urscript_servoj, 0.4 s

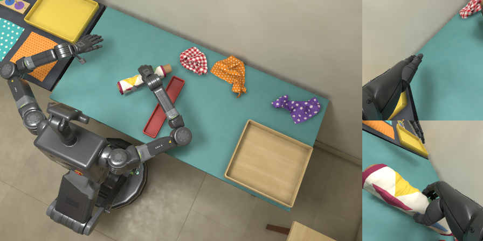R joints 80 42 -62 103 75 -63 6, 549 -86 89, 7 11 -99, 63 77 13, 50, tips 16 12 124, 20 76 125, 4 76 126, -13 76 122, -28 72 109. L joints 87 59 -63 115 62 -77 43, 540 237 132, 9 -1 -100, -98 17 -9, 29, tips 56 -104 75, 27 -143 97, 4 -153 102, -17 -145 97, -40 -123 85. Torso joints 186. Base. Camera -3 -558 1626, 26 11 -96, 42 -91 1
servoj([1.3950, 0.7250, -1.0793, 1.7953, 1.3175, -1.0976, 0.1005]) # right
rq_move(123) # right
set_thumb([0.016, 0.012, 0.124]) # right
set_index([0.020, 0.076, 0.125]) # right
set_middle([0.004, 0.076, 0.126]) # right
set_ring([-0.013, 0.076, 0.122]) # right
set_little([-0.028, 0.072, 0.109]) # right
servoj([1.5200, 1.0301, -1.1048, 2.0052, 1.0815, -1.3378, 0.7573]) # left
rq_move(177) # left
set_thumb([0.056, -0.104, 0.075]) # left
set_index([0.027, -0.143, 0.097]) # left
set_middle([0.004, -0.153, 0.102]) # left
set_ring([-0.017, -0.145, 0.097]) # left
set_little([-0.040, -0.123, 0.085]) # left
set_torso([0.186])
set_base([0.000, 0.000, 0.0000])

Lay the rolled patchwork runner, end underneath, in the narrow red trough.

servoj([1.3609, 0.8053, -1.0429, 1.8084, 1.5102, -1.0709, -0.1624]) # right
rq_move(163) # right
set_thumb([0.016, 0.032, 0.122]) # right
set_index([0.020, 0.067, 0.124]) # right
set_middle([0.004, 0.070, 0.124]) # right
set_ring([-0.013, 0.073, 0.121]) # right
servoj([1.5210, 1.0300, -1.1046, 2.0053, 1.0817, -1.3389, 0.7571]) # left
set_little([-0.039, -0.122, 0.085]) # left
